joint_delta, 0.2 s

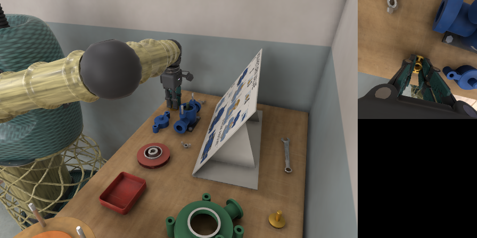R joints 108 9 75 109 104 73 -73, 557 197 25, 0 0 -100, -21 -98 0, 17. Torso joints 465. Camera 798 -665 569, -20 79 -58, 97 22 -4

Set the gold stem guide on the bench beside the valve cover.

R500500500500500500500483
